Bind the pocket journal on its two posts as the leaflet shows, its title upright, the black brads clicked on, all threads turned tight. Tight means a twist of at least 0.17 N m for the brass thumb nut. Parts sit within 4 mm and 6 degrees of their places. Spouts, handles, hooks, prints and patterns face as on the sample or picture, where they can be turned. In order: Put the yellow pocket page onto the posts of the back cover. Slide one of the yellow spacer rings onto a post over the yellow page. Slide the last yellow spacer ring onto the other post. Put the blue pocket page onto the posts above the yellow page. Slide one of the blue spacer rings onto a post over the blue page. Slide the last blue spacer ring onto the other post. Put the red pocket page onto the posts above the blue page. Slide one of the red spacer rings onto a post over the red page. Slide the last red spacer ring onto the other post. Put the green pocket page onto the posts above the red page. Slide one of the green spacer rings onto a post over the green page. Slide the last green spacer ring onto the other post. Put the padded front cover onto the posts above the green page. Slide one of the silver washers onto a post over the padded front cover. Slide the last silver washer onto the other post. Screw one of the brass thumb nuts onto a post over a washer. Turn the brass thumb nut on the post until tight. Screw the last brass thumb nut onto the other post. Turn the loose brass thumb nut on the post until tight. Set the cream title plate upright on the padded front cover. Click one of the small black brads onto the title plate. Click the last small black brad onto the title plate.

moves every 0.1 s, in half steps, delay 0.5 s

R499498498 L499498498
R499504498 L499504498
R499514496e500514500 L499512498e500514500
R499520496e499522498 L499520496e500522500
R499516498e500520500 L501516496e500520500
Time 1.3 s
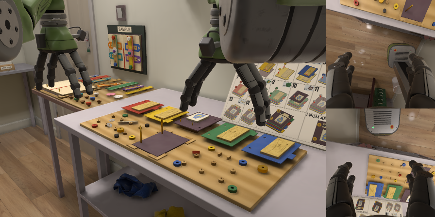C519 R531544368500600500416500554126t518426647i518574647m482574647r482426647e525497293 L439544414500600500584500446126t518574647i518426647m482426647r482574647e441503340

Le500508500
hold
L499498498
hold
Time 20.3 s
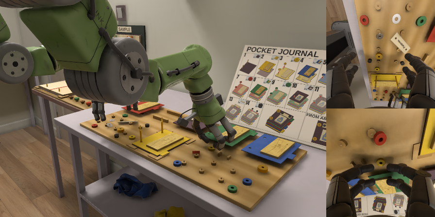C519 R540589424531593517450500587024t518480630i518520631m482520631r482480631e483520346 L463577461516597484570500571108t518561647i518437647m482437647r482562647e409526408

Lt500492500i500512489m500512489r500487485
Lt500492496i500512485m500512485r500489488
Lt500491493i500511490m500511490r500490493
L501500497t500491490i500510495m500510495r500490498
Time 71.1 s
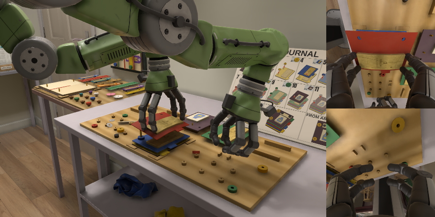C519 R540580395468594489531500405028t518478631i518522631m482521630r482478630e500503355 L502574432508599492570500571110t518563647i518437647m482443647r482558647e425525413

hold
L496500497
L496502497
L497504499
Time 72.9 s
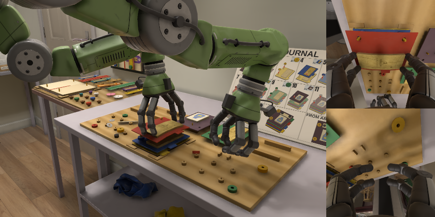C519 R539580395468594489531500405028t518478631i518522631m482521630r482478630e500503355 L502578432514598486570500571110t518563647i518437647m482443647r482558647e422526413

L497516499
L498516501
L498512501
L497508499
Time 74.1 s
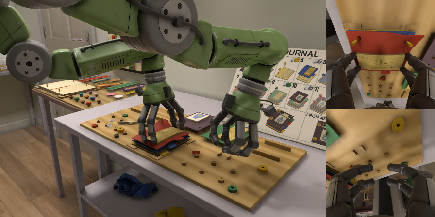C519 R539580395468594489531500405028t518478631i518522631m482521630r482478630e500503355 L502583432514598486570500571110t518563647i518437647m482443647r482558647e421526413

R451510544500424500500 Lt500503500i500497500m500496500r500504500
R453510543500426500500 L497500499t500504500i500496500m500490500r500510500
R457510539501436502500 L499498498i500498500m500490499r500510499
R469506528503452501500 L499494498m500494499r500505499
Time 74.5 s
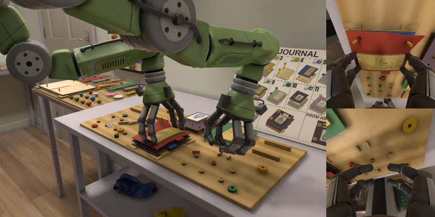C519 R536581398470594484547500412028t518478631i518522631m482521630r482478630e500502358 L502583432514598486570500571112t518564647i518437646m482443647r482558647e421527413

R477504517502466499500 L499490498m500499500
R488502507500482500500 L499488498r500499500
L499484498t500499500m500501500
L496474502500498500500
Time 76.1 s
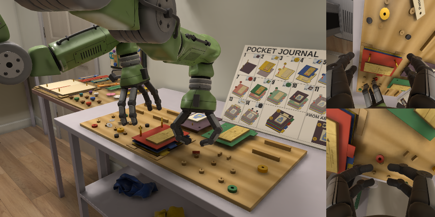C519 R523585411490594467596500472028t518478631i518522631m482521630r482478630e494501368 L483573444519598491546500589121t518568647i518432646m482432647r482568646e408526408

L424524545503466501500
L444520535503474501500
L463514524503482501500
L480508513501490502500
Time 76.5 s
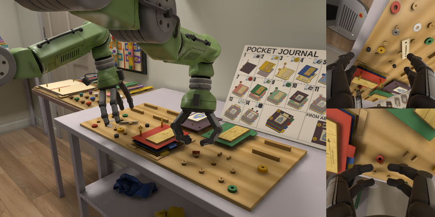C519 R523585411490594467596500472028t518478631i518522631m482521630r482478630e494501368 L463577457522597496515501599121t518568647i518432646m482432647r482568646e402526400

hold
hold
hold
hold
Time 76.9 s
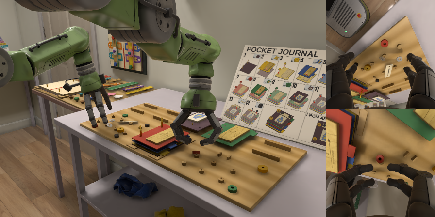C519 R523585411490594467596500472028t518478631i518522631m482521630r482478630e494501368 L448582467523597502490501600121t518568647i518432646m482432647r482568646e403526395

hold
R500500496 L500500496
hold
L501498497
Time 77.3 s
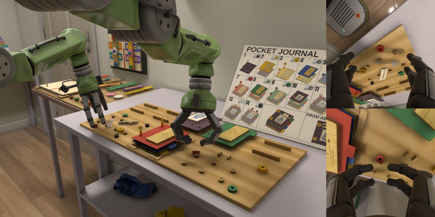C519 R523585411490594467596500472028t518478631i518522631m482521630r482478630e494501368 L445583469523597503486500599121t518568647i518432646m482432647r482568646e403526395

hold
hold
R498506501498492501500 Lt500498500i500503500m500503500r500496500
R498514501496486500500 Lt500492500i500509500m500508500r500491500
R500518500496488500500 Lt500489500i500513500m500512500r500487500
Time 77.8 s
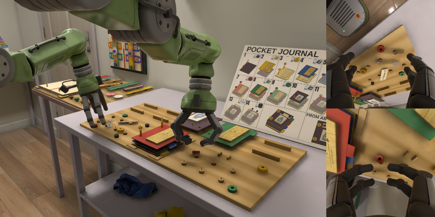C519 R523585411490594467596500472028t518478631i518522631m482521630r482478630e494501368 L445583469522597503486500599121t518568647i518432646m482432647r482568646e403526395

R499520498 Lt500490500i500512500m500512500r500488500
R499518498 Lt500493499i500512500m500512500r500487500
R499516498 Lt500495500i500512500m500512500r500487499
R499510498 Lt500495500i500512495m500512496r500488494
Lt500493500i500512490m500512491r500487488
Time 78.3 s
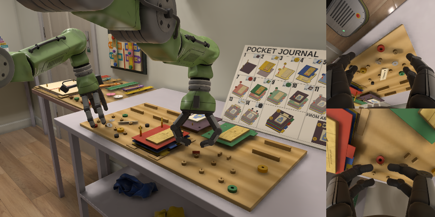C519 R523586411492593465597500477028t518478631i518522631m482521630r482478630e494501369 L446583469522597503486500599114t518565647i518436647m482436647r482564646e403526395

Lt500491500i500513485m500513485r500488486
Lt500491495i500511489m500511488r500489490
Lt500491491i500511494m500510493r500490495
Lt500491489i500510499m500510498r500491499
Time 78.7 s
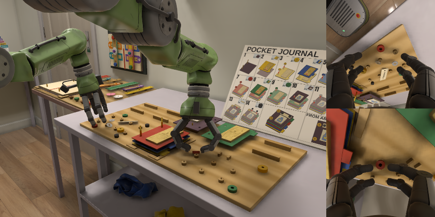C519 R523590411493593463598500480028t518478631i518522631m482521630r482478630e495502371 L446583469522597503486500599087t518554647i518451646m482451647r482547646e403526395

Rt500502500i500499499 Lt500488489i500506500m500506500r500495500
Rt500506500i500494499m500496500r500505500 Lt500490493i500504500m500505500r500497500
Rt500506500i500495500 Lt500492496r500498500
Ri500495500m500495500r500505500 Lt500493499
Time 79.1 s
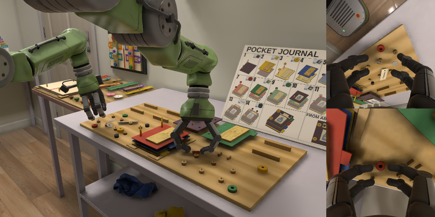C519 R523591411493593464598500480028t518478631i518522631m482521630r482478630e495503371 L446583469522597503486500599059t518544646i518469632m482469633r482531632e403526395

Rt500502500i500495500m500495500r500505500 Lt500500499i500503499m500503499r500497499
Rt500502500i500495500m500496500r500505500 Lt500500498i500507497m500506497r500494497
Rt500498500i500499500m500499500r500501500 Lt500500499i500501500m500500499r500499500
Rt500500498i500497498m500498499r500502498 Lt500496501i500498501m500497501r500502501
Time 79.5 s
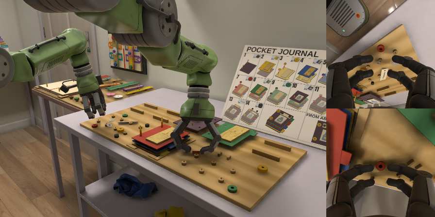C519 R523591411493593464598500480024t518480631i518520630m482520630r482479631e495503371 L446583469522597503486500599036t518529632i518477631m482477631r482523631e403526395

Rm500499499 Lt500496501i500496501
R500496500t500503499i500496499m500497499r500503499 Lm500498501
R500492500r500502500 Lt500499500
R496486505502502499500
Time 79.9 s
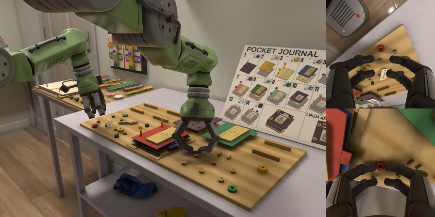C519 R523591411493593464598500480015t518484631i518515631m482514630r482486631e495503371 L446583469522597503486500599029t518526630i518481630m482481630r482519630e403526395

R490478510504506500500
R478472523508512498500
R463468538514518497500
R451466553518526495500
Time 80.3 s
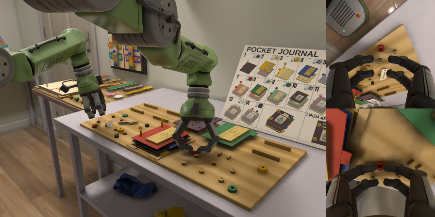C519 R523591411493593464598500480014t518484630i518514630m482513629r482488629e495502371 L446583469522597503486500599027t518522631i518479631m482478631r482521630e403526395

R440464566521532493500
R434466572524536489500
R432470573523536488500
R437474568521534489500
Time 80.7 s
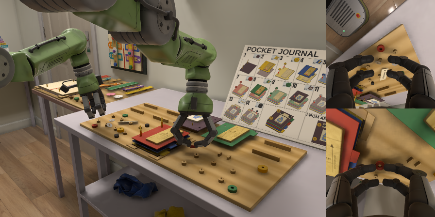C519 R521587414492594467597500475014t518484630i518514631m482511629r482489629e493501370 L446583469522597503486500599027t518521631i518478630m482478631r482521630e403526395

R444478562519530490500
R455484547515524490500
R468488533511516492500
R483494518507510496500
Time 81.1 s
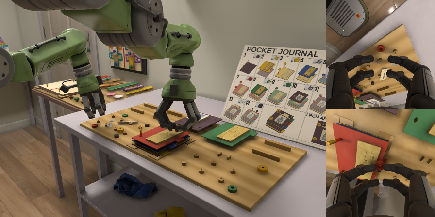C519 R509580428492598483589499455014t518484630i518514631m482511629r482489629e488503367 L446583469522597503486500599027t518521631i518478630m482478631r482521630e403526395

R494498506
hold
hold
hold
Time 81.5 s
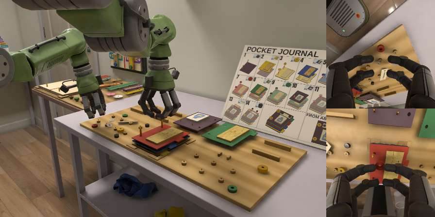C519 R497575441499600497577499437014t518484630i518514631m482511629r482489629e483504368 L445583469522597503486500599027t518521631i518478630m482478631r482521630e403526395

L499500498
R507506505 L499510498
R516514512 L498518496
R512514510 L499522498
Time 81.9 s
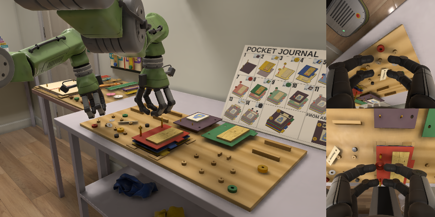C519 R495575444500600500574500433014t518484630i518514631m482511629r482489629e482505368 L445583469522597503486500599027t518521631i518478630m482478631r482521630e403526395

R505512502 L499522498
R501510497 L499522498502500499500
R500508496 L500520496
R500506496502498499500 L501518497
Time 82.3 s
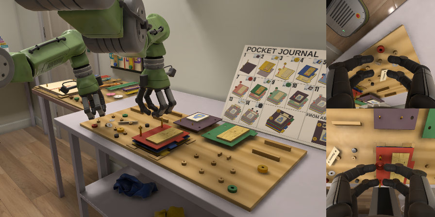C519 R496576445500600500574500433014t518484630i518514631m482511629r482489629e483505369 L445585469522597503486500599027t518521631i518478630m482478631r482521630e403526395

R500510496 L499516498
R499522498 L499510498
R499532498
R499530498
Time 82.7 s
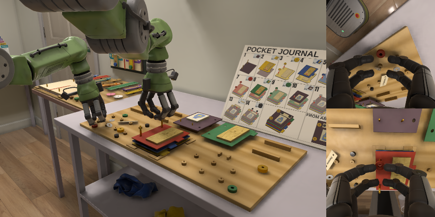C519 R497578446500600500574500433014t518484630i518514631m482511629r482489629e483505371 L445590469523597503486500599027t518521631i518478630m482478631r482521630e403527395

R501524497
R501514497
R499504498
hold
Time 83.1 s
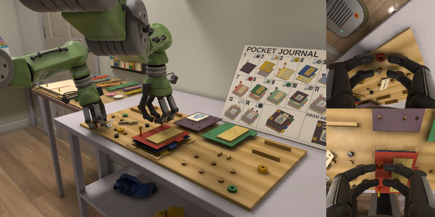C519 R497582446500600500575500434014t518484630i518514631m482511629r482489629e483507371 L445593469523597503486500599027t518521631i518478630m482478631r482521630e403527395

Ri500496497
Rt500501500i500497498 Lt500497500i500503500m500503500r500497500
R501496497i500499500 Lt500495500i500505500m500505500r500495500
Rt500500499i500501501m500501500r500499500 Lt500495500m500505500
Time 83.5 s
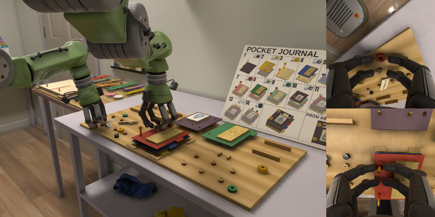C519 R497587446500600500575500434014t518484630i518514631m482511629r482489629e484508371 L445593469523597504486500599027t518521631i518478630m482478631r482521630e403527395

R499496498t500499499i500502500m500502500r500498500 Li500505500m500505500r500495500
R499492498t500497500i500503500m500503500r500497500 Lt500497500i500505500m500505500r500495500
R504480498500504500500t500495501i500506500m500507501r500493501 Li500505500m500504500
R507466496500510500500t500490501i500510500m500512501r500488501 Lt500501499i500502499m500501499r500499499
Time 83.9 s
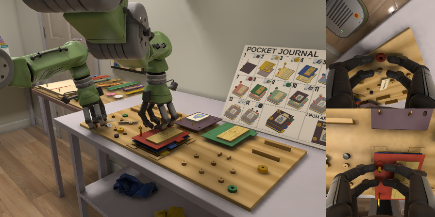C519 R497587446500600500575500434014t518484631i518514630m482511629r482489629e483508371 L445593469523597504486500599024t518520631i518480630m482480631r482520630e403527395

R517456493500528500500t500487501i500514500m500516501r500484501 Lt500500499i500503498m500501499r500499499
R528454489500546500500t500486505i500517506m500518507r500482507 Lt500498499i500505498m500503499r500497499
R542458489500562500500t500486511i500518513m500519514r500481514 Lt500497499i500504499
R550468487498574501500t500484513i500518514m500518514r500482514
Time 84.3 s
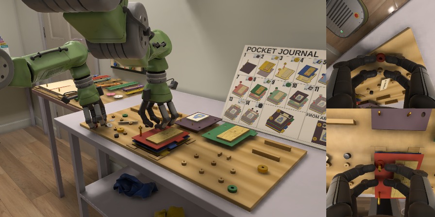C519 R497585446500600500575500434018t518482630i518516631m482513629r482487629e483508371 L445593469523597504486500599016t518516631i518484631m482486631r482514631e403527395

R553476485498580501500t500484509i500517509m500518509r500482509e516492500 L501496497e500502500
R553484485500580500500t500484505i500516504m500517504r500483504e517494498 L501492497e500506500
R552490483499580498500t500481501i500517501m500517501r500483501 L507484492
R552492483499582498500t500484500i500515500m500515500r500485500 L518476483
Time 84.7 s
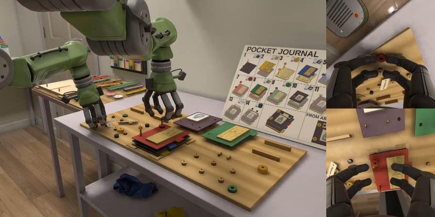C519 R502576445500600501556501417050t518466635i518533635m482532635r482468635e484506369 L445593469523597504486500599015t518516631i518485630m482488630r482511629e403527395

R553496485500582500500 L537470471
R553500485500580500500 L553468458
R553502485499580498500 L571466446
R552502483499582498500 L581466439
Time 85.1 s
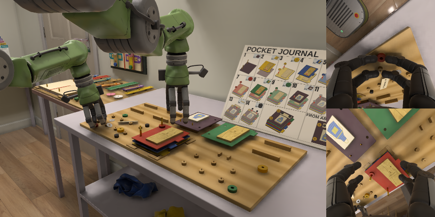C519 R513572442500600500501500400094t518445647i518555647m482556647r482444647e488505369 L445592469523597504486500599014t518516630i518486631m482490629r482510629e403527395

R551504484500582500500 L585468434
R552504486500580500500 L587470433
R553506485500580500500 L588472435
R553506485499582498500 L586474436
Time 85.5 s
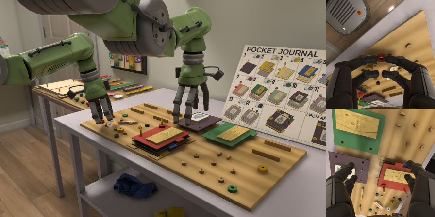C519 R525572439500600500444500417119t518432646i518567647m482568647r482432647e492506369 L454585462522597504486499599014t518516631i518486631m482490629r482510629e400527394

R553508485499582498500 L579476440
R551508484501580497500 L567480448
R551510484502582499500 L550486462
R551508484500582500500 L533488473
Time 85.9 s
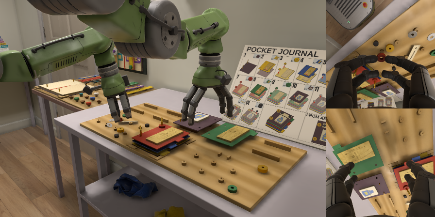C519 R536573436500600499407499463120t518432646i518568647m482568647r482432647e496508370 L473579449522597504486499599014t518516630i518486631m482490629r482510629e397526399

R553510485500580500500 L517492484
R552512486499580498500
R545510487499574498500
R539508488501564497500 L498500501
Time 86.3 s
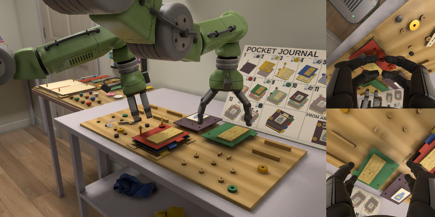C519 R547575433500600499402500522120t518432646i518568647m482568647r482432647e501509371 L488575437522597504486499599014t518516630i518486631m482490629r482510629e403526405

R531506490502548499500
R521504493500532500500
R509502495500518500500
hold
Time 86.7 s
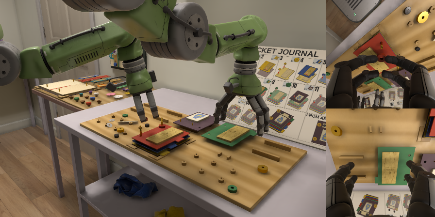C519 R559578430499600499431500573120t518432646i518568647m482568647r482432647e508508373 L492573434523597504486499599014t518516630i518486631m482490629r482510629e406526407

hold
hold
hold
hold
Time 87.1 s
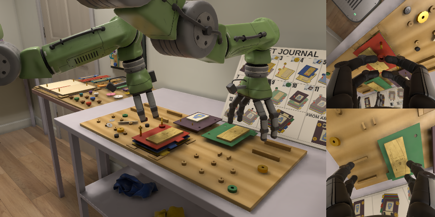C519 R565579429499600500458500591120t518432646i518568647m482568647r482432647e512508373 L492574434523597504486500599014t518516630i518486631m482490629r482510629e406526407

L497500499
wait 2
L498498501
hold
L497500499
L488508495
L479514495
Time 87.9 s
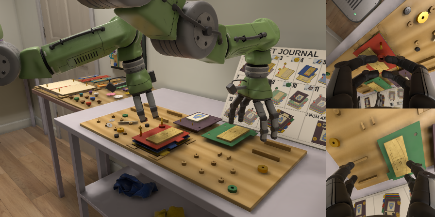C519 R565579429499600500459500591120t518432646i518568647m482568647r482432647e512508373 L491574435523597504486500599014t518516630i518486631m482490629r482510629e406526407

L482514496
L492510498
L499510498
L500510500t500498500i500504498
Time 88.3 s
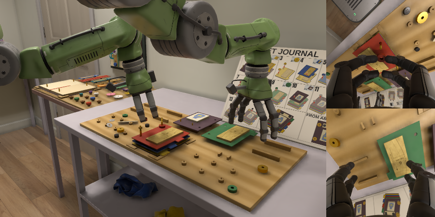C519 R565579429499600500459500591120t518432646i518568647m482568647r482432647e512508373 L491574435523597504486500599014t518516630i518486631m482490629r482510629e406526407

L499508498
L499510498
L497520499
L497530499
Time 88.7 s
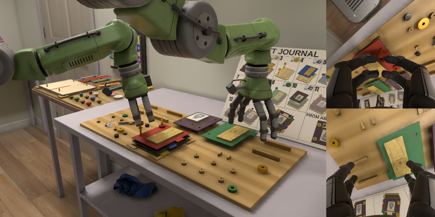C519 R565579429499600500459500591120t518432646i518568647m482568647r482432647e512508373 L489577434523597504486500599014t518516630i518486631m482490629r482510629e402526405

L499530498500500500500
L499526498
L500514500
hold
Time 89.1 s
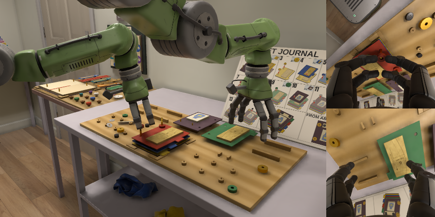C519 R565579429499600500459500591120t518432646i518568647m482568647r482432647e512508373 L489579434523597504486500599014t518516631i518486631m482490629r482510629e402527405

L497500499
hold
R497498499 Lt500499499i500503498
R495498503500510500500 Li500501500
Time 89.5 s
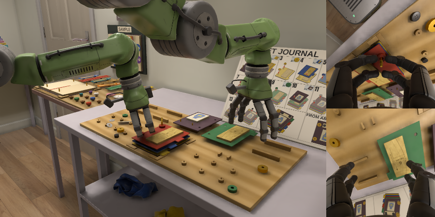C519 R565579429499600500459500591120t518432646i518568647m482568647r482432647e512508373 L489585434522597503486500599014t518516632i518486631m482490629r482510629e402527405

R492498506500522500500 L497498499t500501500i500499500m500499500r500501500
R488498511500538500500 L497496499t500502500i500498500m500498500r500502500
R482498514500554500500 L499492498t500503500i500497500m500497500r500503500
R479498516500566500500 L500480500t500505500i500494500m500492501r500508501
